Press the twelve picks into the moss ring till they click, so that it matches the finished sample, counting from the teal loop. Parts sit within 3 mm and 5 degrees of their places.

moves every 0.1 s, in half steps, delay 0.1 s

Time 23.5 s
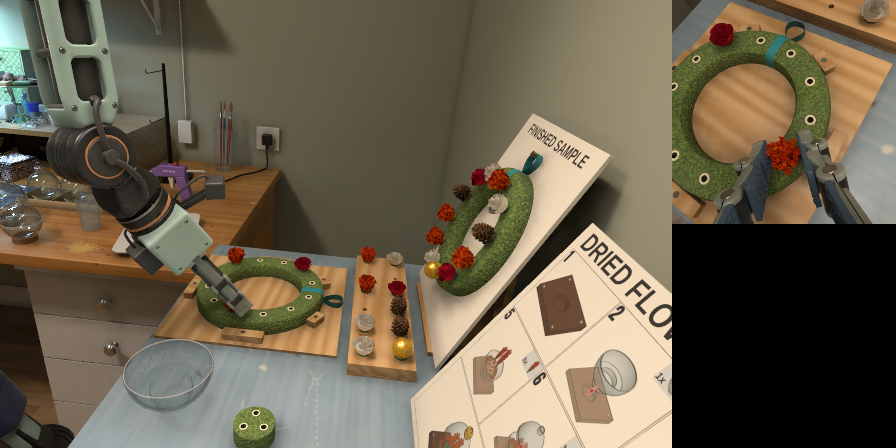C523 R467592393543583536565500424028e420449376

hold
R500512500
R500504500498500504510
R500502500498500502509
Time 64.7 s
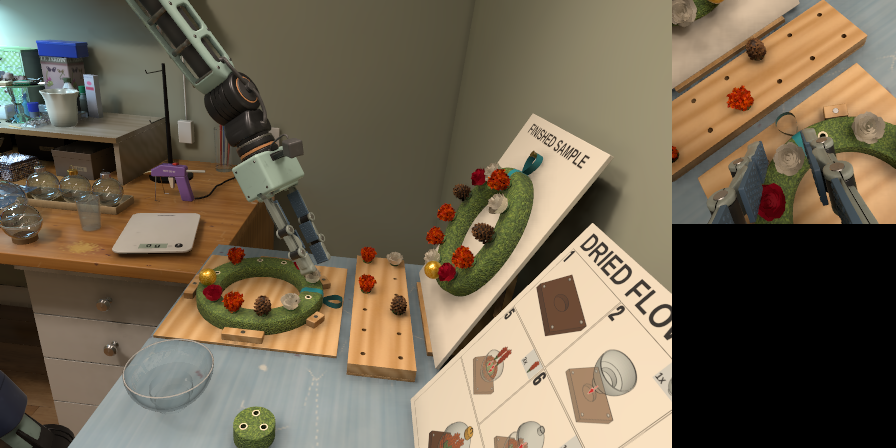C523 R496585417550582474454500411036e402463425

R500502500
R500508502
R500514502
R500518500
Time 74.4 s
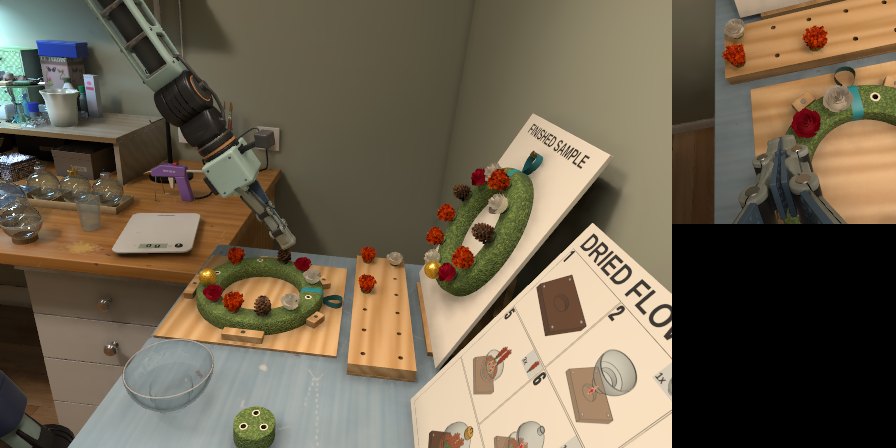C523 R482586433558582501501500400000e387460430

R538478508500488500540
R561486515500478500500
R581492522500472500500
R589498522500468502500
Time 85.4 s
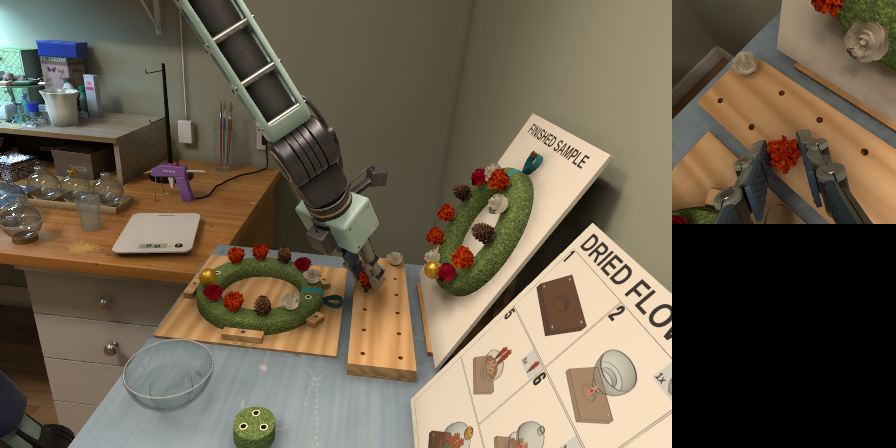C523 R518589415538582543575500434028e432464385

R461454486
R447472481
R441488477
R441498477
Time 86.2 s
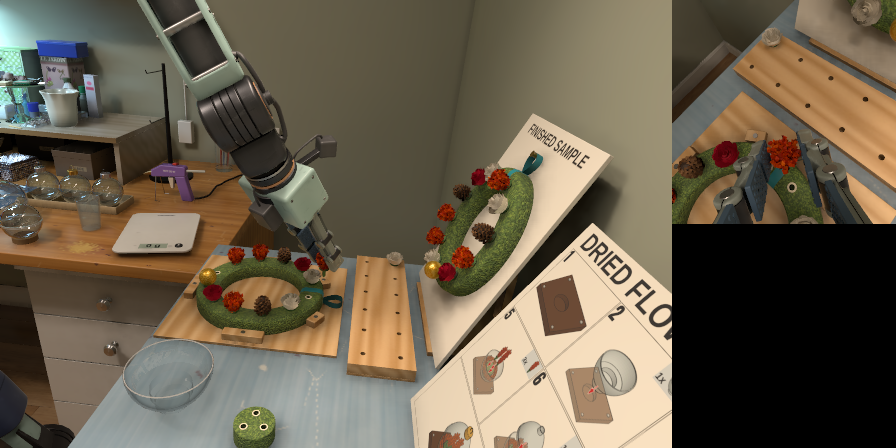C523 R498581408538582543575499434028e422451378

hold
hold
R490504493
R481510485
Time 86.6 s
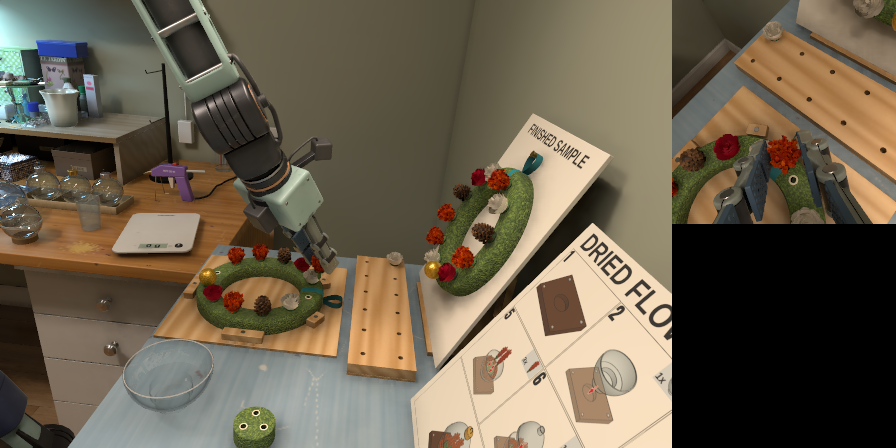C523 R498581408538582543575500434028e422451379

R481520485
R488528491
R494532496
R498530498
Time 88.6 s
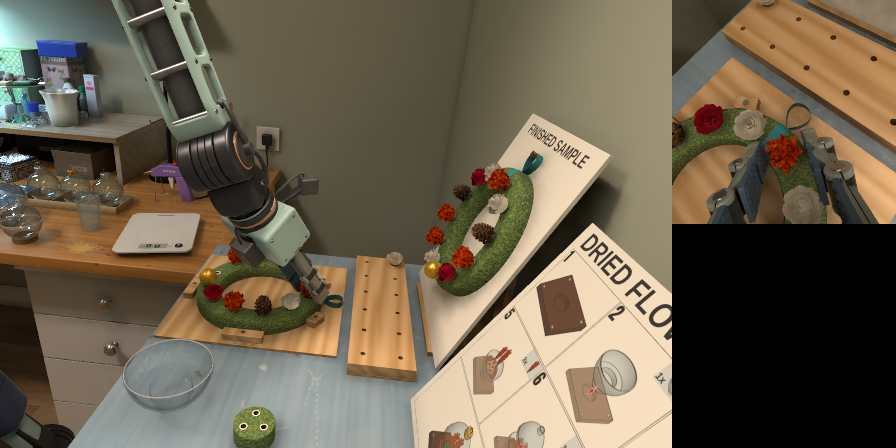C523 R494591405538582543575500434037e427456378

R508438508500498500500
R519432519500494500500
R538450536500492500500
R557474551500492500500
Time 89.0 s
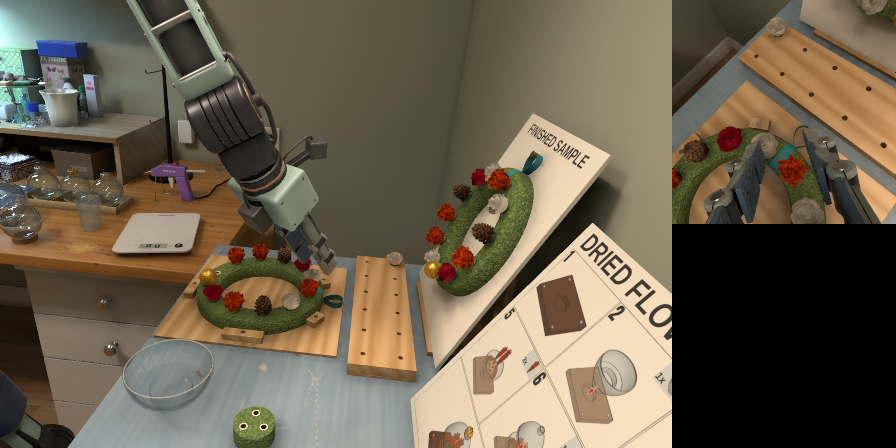C523 R498578409536582544577500437040e421451378

R565490563500490500500
R565496563500492500500
R565498561500492500500
R565500563500492500500
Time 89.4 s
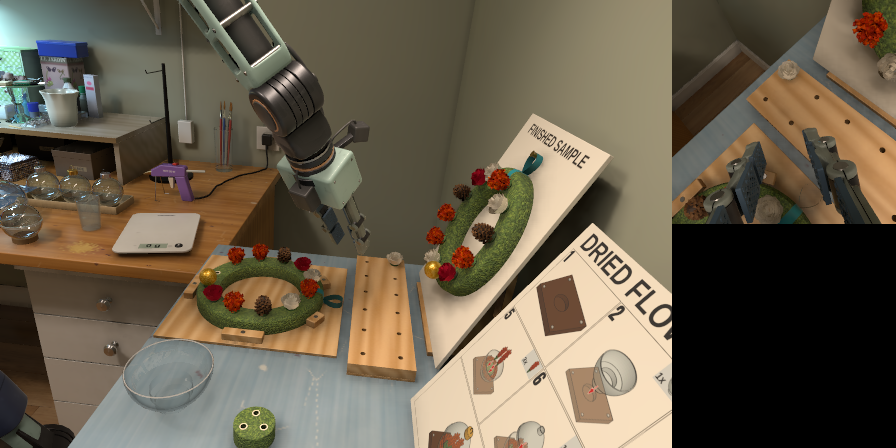C523 R513577422532583546582500442040e427458387

R565502561502492498500
R565506561502492498500
R565516559500492498500
R559528555500492498500
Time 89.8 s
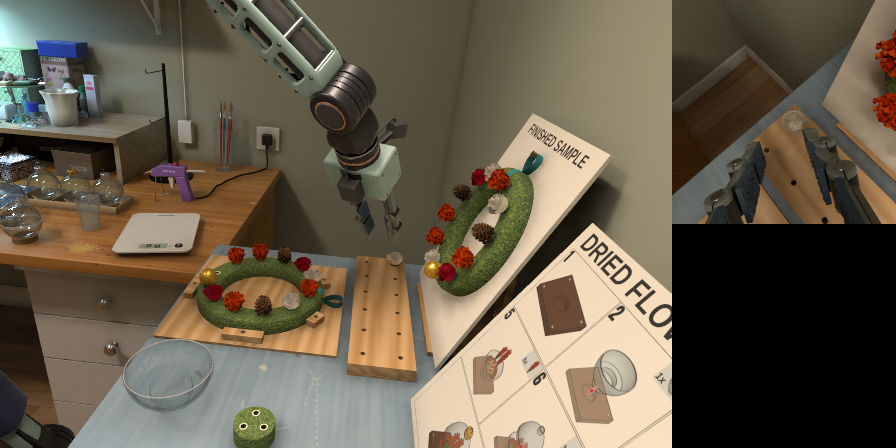C523 R525578434529583548585500447040e432468393

R540536538502494498500
R521534519502496498500
R508520506
hold
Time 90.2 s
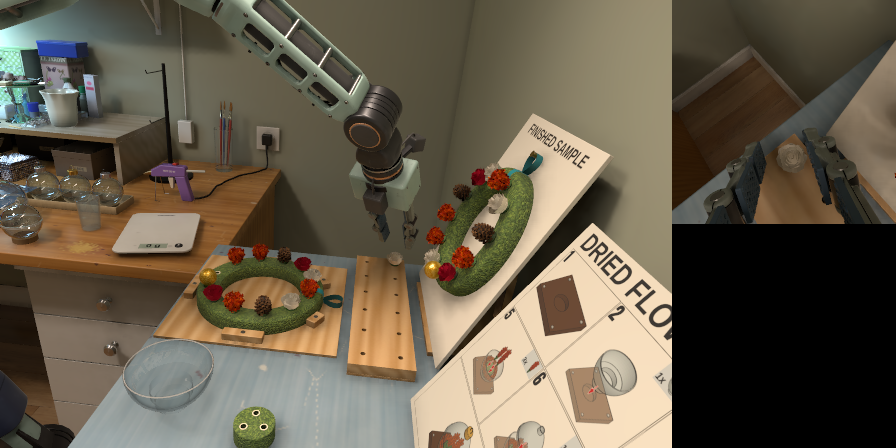C523 R533585441527583549587500451040e439481397

R500500500
hold
R500502500
R502510500
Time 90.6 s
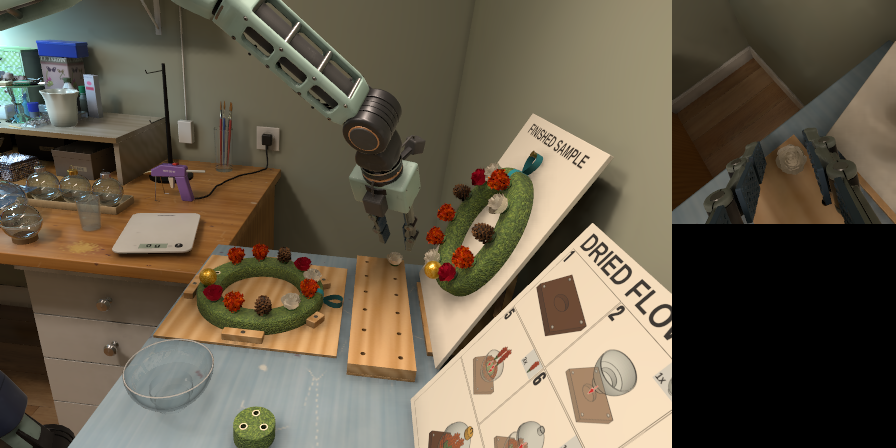C523 R533585441528583549587500451040e439482397

R502522500
R502534500
R502538500
R500530498
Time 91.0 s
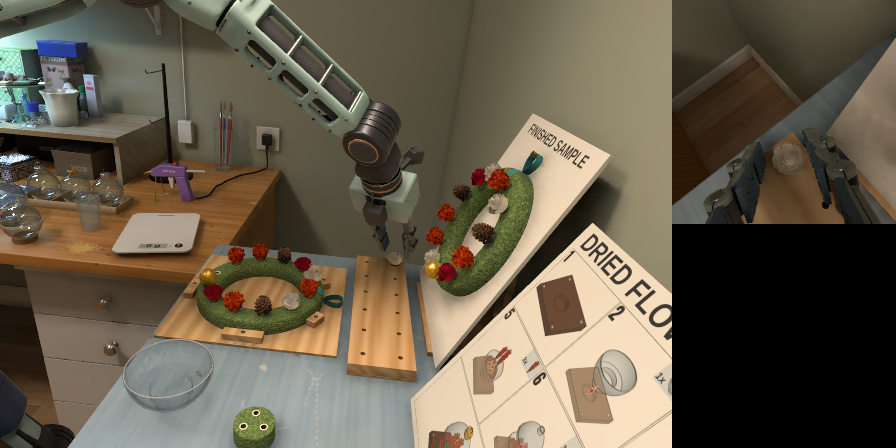C523 R533592441528583549587500451040e441486397

R500516500
R500508500
hold
R500500500
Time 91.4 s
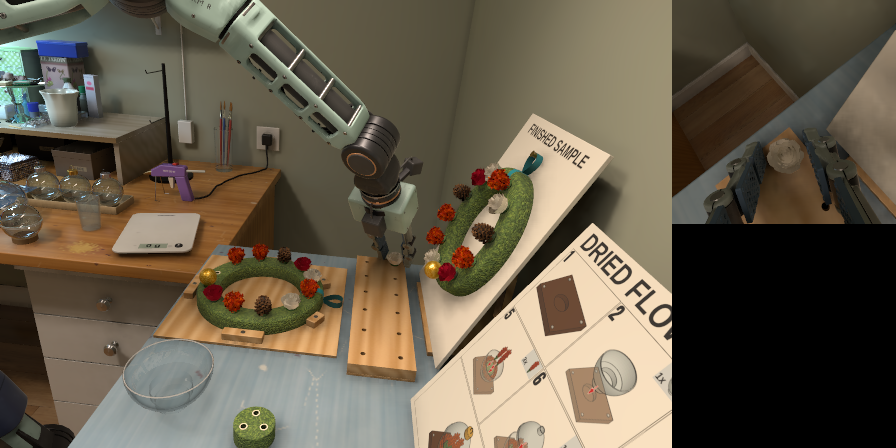C523 R534594441528583549587500451040e442488397

R498498500500500500486
hold
hold
hold
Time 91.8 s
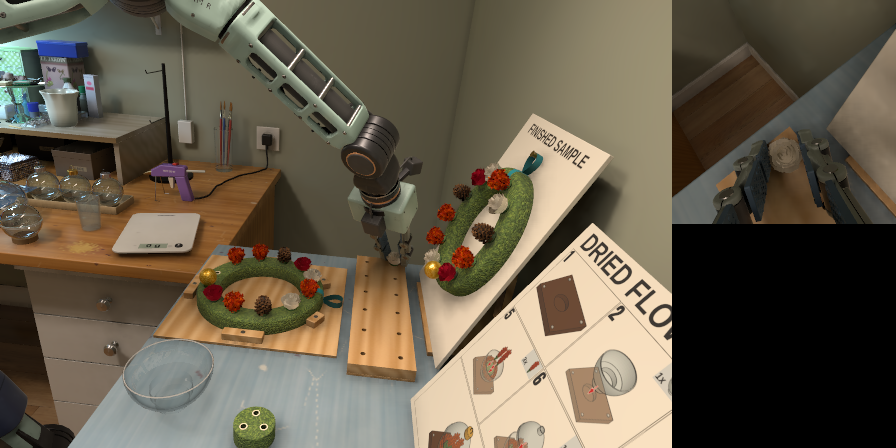C523 R533594441528583549587500451028e442487397

R500498500
R500482500500500500497
R498464500
R486442497
R472428493
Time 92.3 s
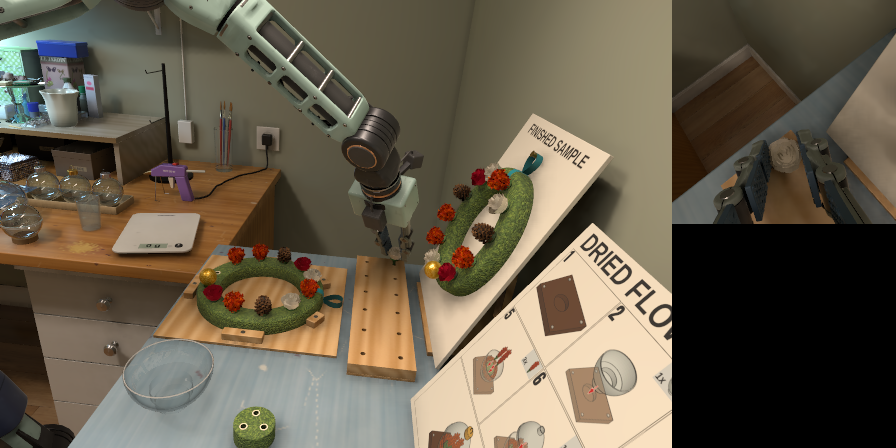C523 R533590441528583549587500451028e441485397

R447434487
R427454482
R415472480
R409486479
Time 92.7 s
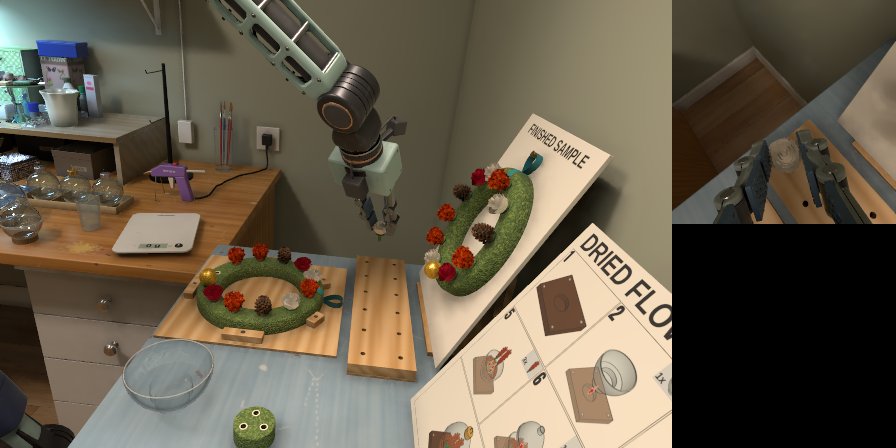C523 R520576438529582549587499451028e429464394

R407496477
R407500475
R409502477
R407502477
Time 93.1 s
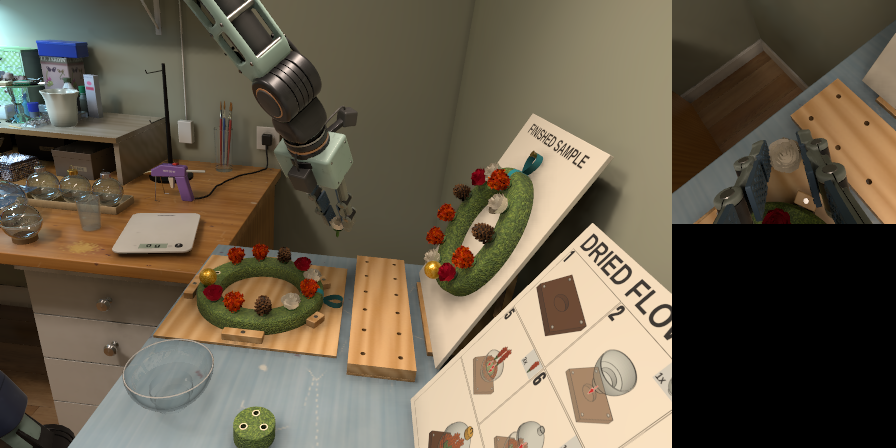C523 R500575433529582549587499451028e420452387

R407502477
R407502477
R409502479
R407506479
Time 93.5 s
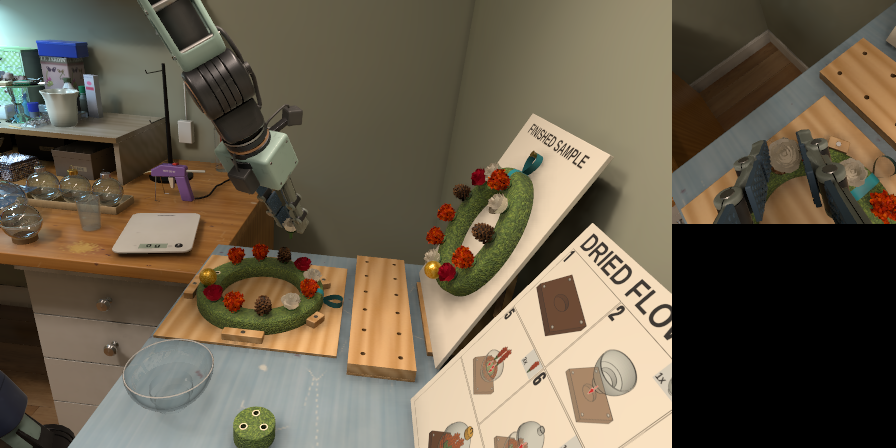C523 R479575428529582549587499451028e411444382

R409514479
R415522478
R437528485
R464530492
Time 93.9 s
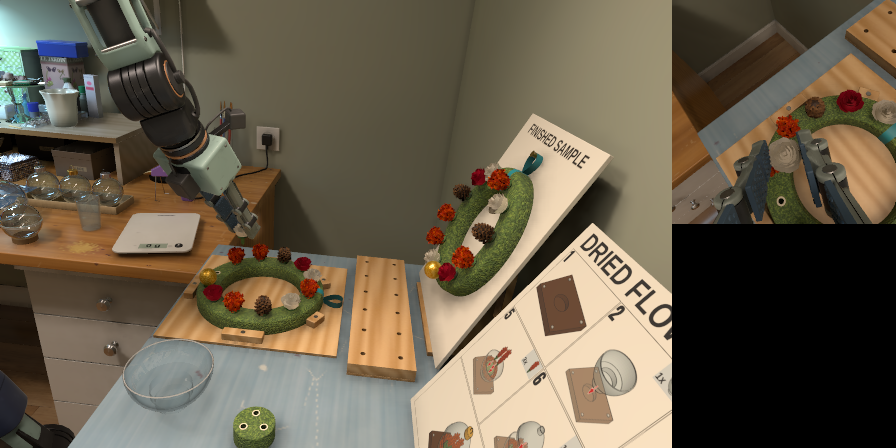C523 R462577424529582549587499451028e406441380

R484522497
R496508498
hold
hold
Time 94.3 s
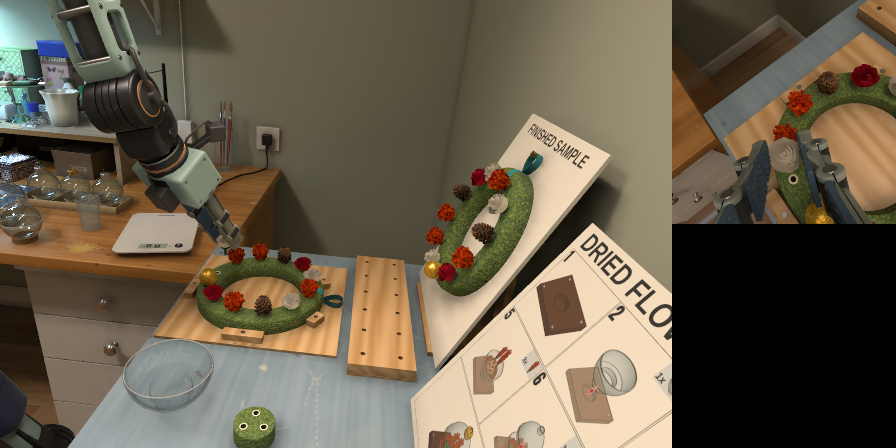C523 R457581423528582549587500451028e407442382

R494504492
R485510483
R485518483
R491526488
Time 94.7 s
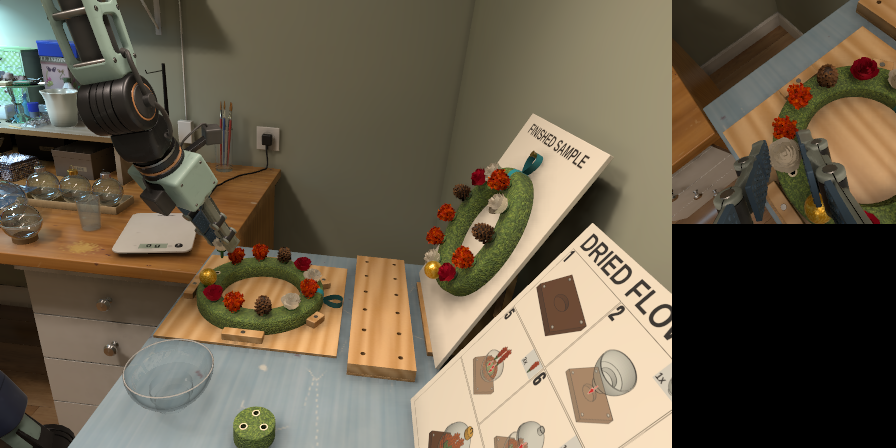C523 R455583420528582549587500451028e409442382

R496530494
R498528498
R500526500
R500522500500500500510
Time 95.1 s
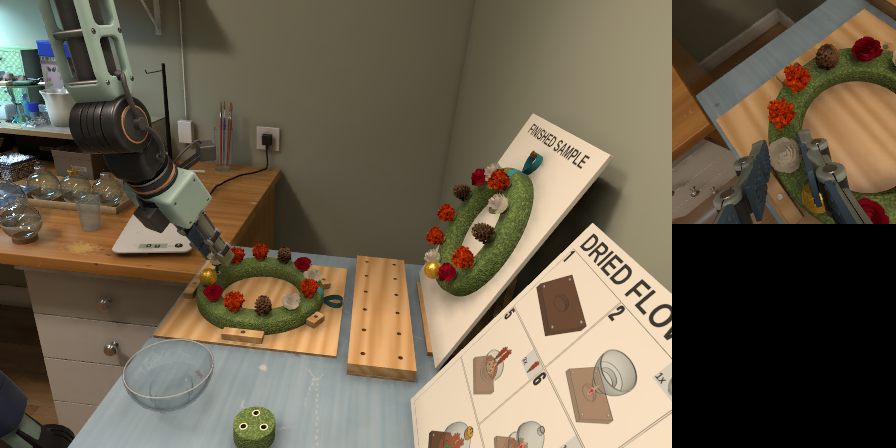C523 R454589419528582549587500451028e414447385

R500514498498500500508
hold
R500500500500500500500
R500496500
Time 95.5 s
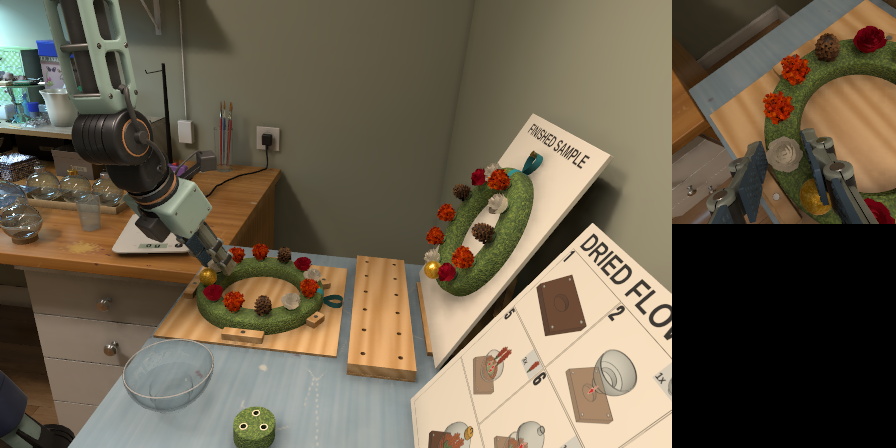C523 R454591419528583549587499451036e415448386

R500478500
R500462502
R500468504
R502484506500500500464
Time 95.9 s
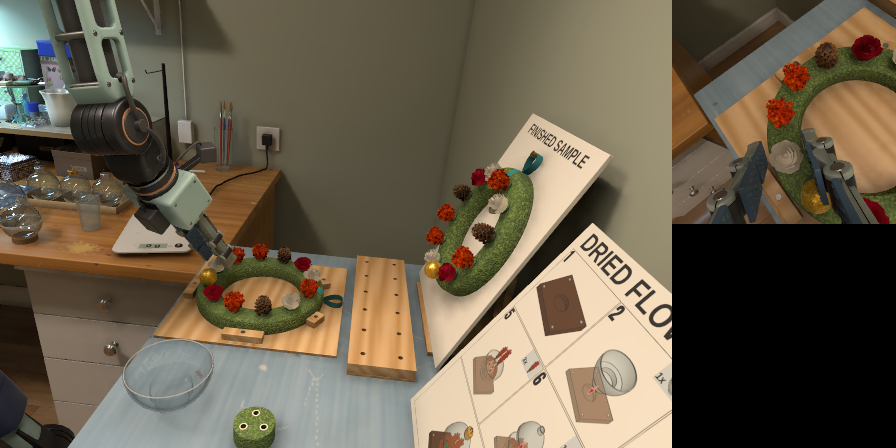C523 R454586419528583549587499451036e410444383

hold
R500500502
R500508500
R500514500
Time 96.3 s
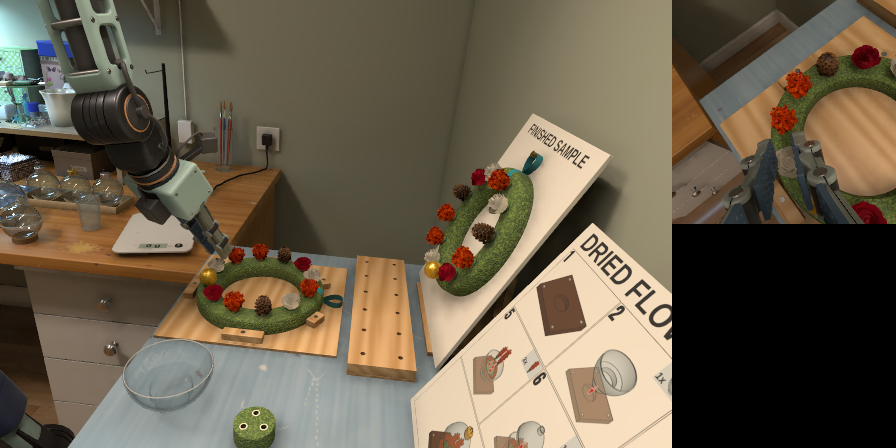C523 R455585420528583549587499451004e410444383

R500516500
R500518498
R500522500
R500524500
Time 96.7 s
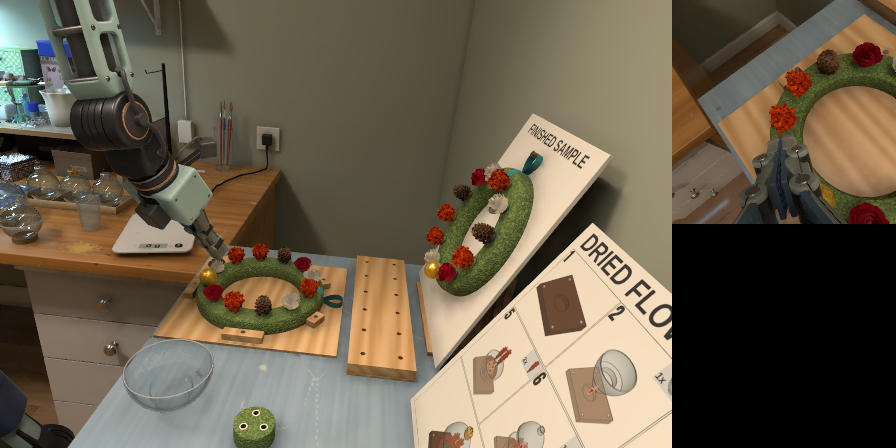C523 R455587420529582550587499451000e412445384

hold
hold
R500506500
R500488500
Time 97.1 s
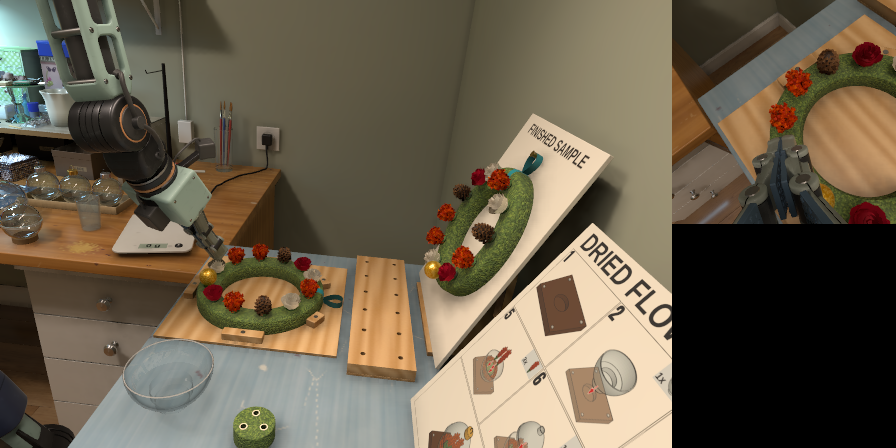C523 R454587420529582550587499451000e412445384

R502468500
R502448502500500500540
R504432502500500500540
R506422506500500500540
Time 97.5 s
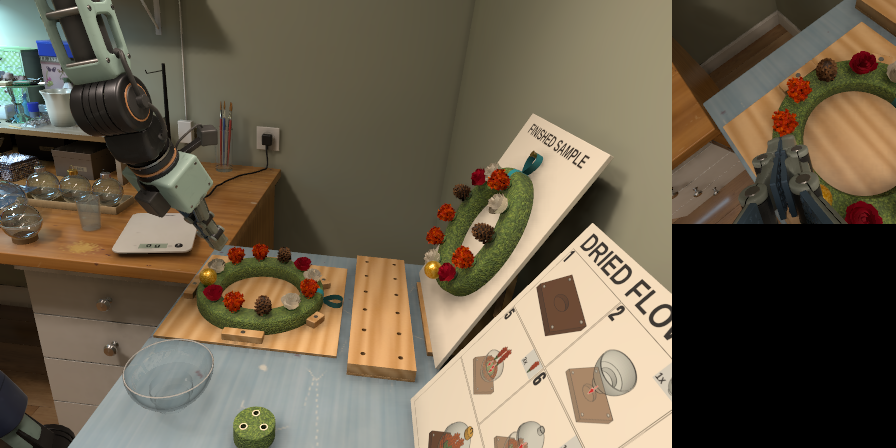C523 R455581420528583549587500451000e405441380

R514416509500500500540
R521420513500500502540
R527436515500500502540
R525456515500500500540
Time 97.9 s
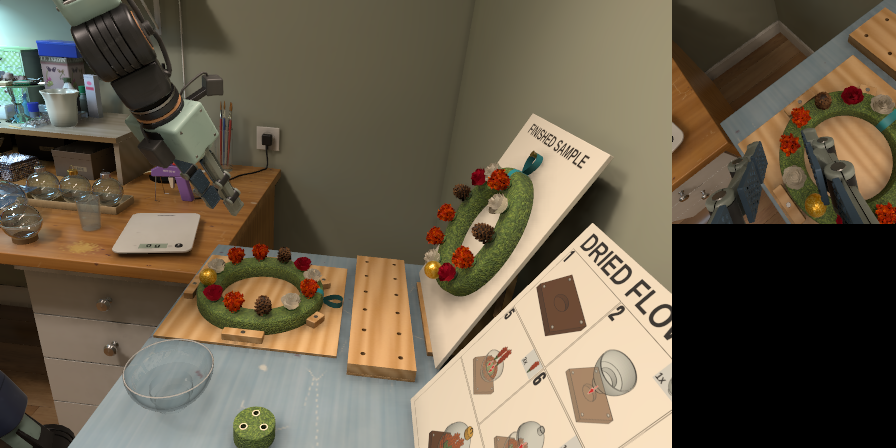C523 R458563422528583549587500451044e390433374

R514478509500500500531
hold
hold
hold
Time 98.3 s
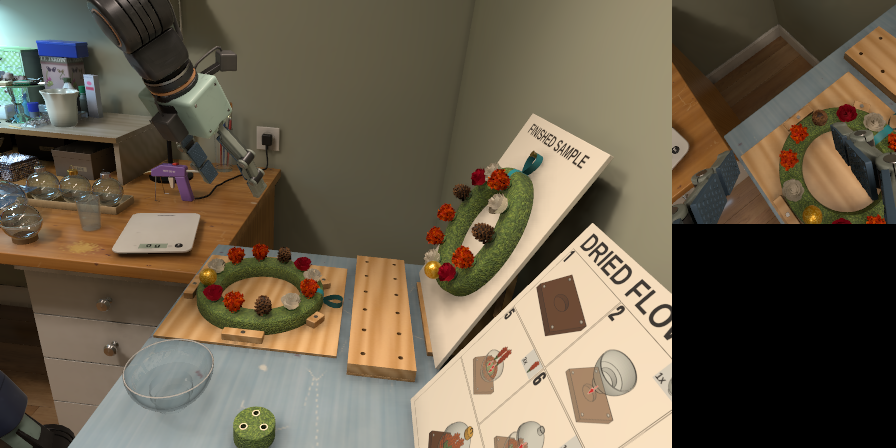C523 R461557424528583549587500451090e387432374

hold
hold
hold
hold
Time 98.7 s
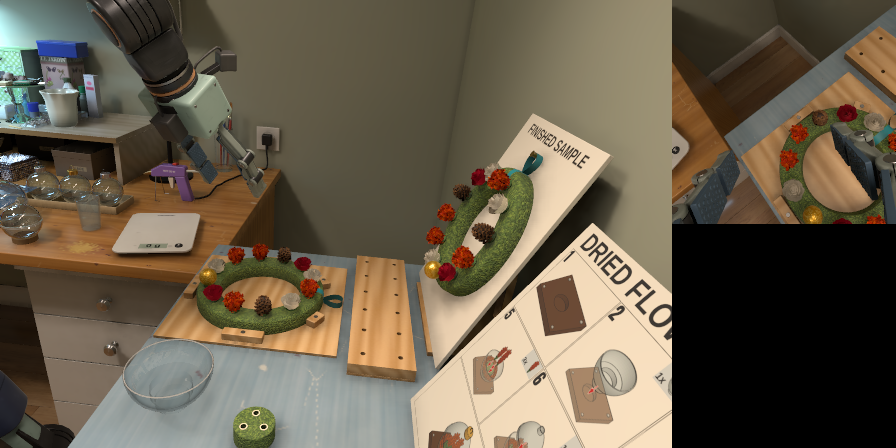C523 R461557424528583549587500451090e387432374

hold
hold
hold
hold
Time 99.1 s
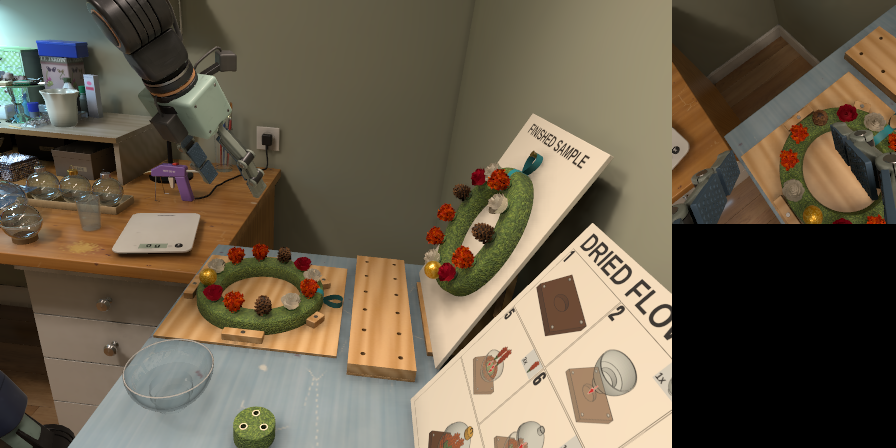C523 R461557424528583549587500451090e387432374

done
